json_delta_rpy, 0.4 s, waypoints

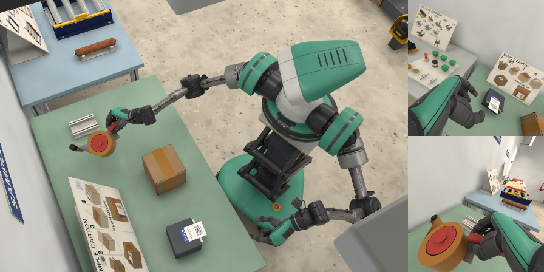R 602 -531 190, 45 -20 -87, -11 -98 17, 16, tips 14 28 125, 22 60 126, 4 59 125, -13 58 121, -28 59 109. L 556 190 286, 17 -78 -60, -94 -30 13, 23, tips 15 -21 124, 15 -73 125, 7 -43 74, -9 -41 66, -21 -39 60. Base. Camera 1021 292 1577, -41 -32 -86, -67 74 5

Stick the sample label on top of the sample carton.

{"right": {"position": {"x": -24.3, "y": -27.0, "z": -26.6}, "rotation": {"roll": 8.2, "pitch": -5.6, "yaw": -12.1}, "grip": 0.01, "thumb": {"thumb_x": 6.8, "thumb_y": 32.0, "thumb_z": -12.0}, "index": {"index_x": -1.9, "index_y": -18.8, "index_z": -7.9}, "middle": {"middle_x": 0.8, "middle_y": -6.0, "middle_z": -2.0}, "ring": {"ring_x": 0.1, "ring_y": -3.7, "ring_z": -1.8}, "little": {"little_x": 0.7, "little_y": -0.4, "little_z": 0.0}}, "left": {"position": {"x": 13.8, "y": 45.5, "z": 6.5}, "rotation": {"roll": 4.9, "pitch": -6.9, "yaw": -3.3}, "thumb": {"thumb_x": 0.1, "thumb_y": 0.0, "thumb_z": 0.0}, "index": {"index_x": 0.0, "index_y": 0.1, "index_z": 0.0}, "middle": {"middle_x": -0.1, "middle_y": 0.0, "middle_z": -0.3}, "ring": {"ring_x": 0.0, "ring_y": 0.0, "ring_z": 0.1}, "little": {"little_x": -0.6, "little_y": 0.0, "little_z": -0.9}}}
